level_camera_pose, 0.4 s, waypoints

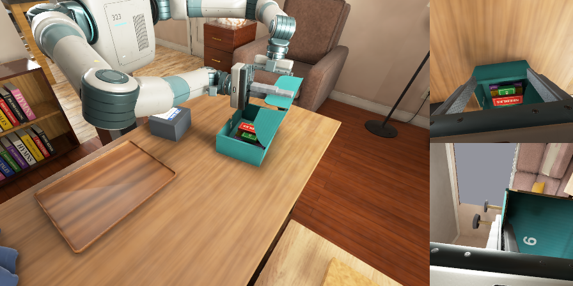R 210 301 549, 89 -4 -45, 4 100 -2, 3. L 195 435 738, -12 96 -24, 90 0 -43, 118. Base. Camera 522, 1 66 76, 100 -2 0
R552575387589496455504600498003 L549609434488596476590500457118 B500500500

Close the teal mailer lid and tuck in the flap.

R553577387587479456519598491008 L548612435488597477590500455119
